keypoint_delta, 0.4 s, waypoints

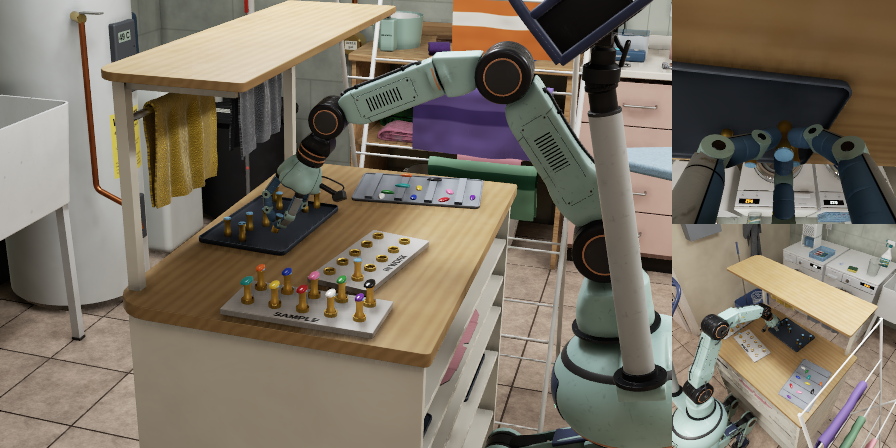R -115 696 1835, -42 90 13, -66 -21 -72, 8, tips 0 -11 146, 10 7 145, -11 6 144. Base. Camera 1600, 0 36 93, 100 0 0

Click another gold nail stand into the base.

R553469446516507489526512500t500511495i488490492m510495495
